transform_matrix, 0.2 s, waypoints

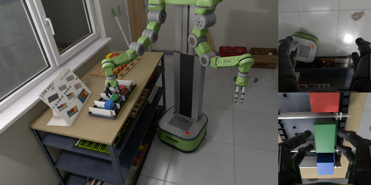R 666 -223 101, 1 0 -100, -31 95 0, 54, tips 18 -35 146, 18 35 146, -18 35 146, -18 -35 146. L 213 528 88, 0 0 -100, 97 26 0, 126, tips 18 74 147, 18 -74 147, -18 -74 147, -18 74 147. Base. Camera 1492 758 957, -62 -55 -56, -61 79 -10
right matrix: -0.951 -0.310 0.007 0.666 -0.310 0.951 -0.001 -0.223 -0.006 -0.003 -1.000 0.101; gripper: 0.054; thumb: 0.018 -0.035 0.146; index: 0.018 0.035 0.146; middle: -0.018 0.035 0.146; ring: -0.018 -0.035 0.146
left matrix: -0.261 0.965 0.002 0.213 0.965 0.261 0.000 0.528 -0.001 0.002 -1.000 0.088; gripper: 0.126; thumb: 0.018 0.074 0.147; index: 0.018 -0.074 0.147; middle: -0.018 -0.074 0.147; ring: -0.018 0.074 0.147
base: 0.000 0.000 0.000

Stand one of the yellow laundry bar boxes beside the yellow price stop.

right matrix: -0.951 -0.309 0.000 0.634 -0.309 0.951 0.007 -0.249 -0.002 0.006 -1.000 0.126; gripper: 0.058; thumb: 0.018 -0.038 0.146; index: 0.018 0.037 0.146; middle: -0.018 0.037 0.146; ring: -0.018 -0.037 0.146
left matrix: -0.251 0.968 0.003 0.213 0.968 0.251 -0.002 0.528 -0.002 0.003 -1.000 0.089
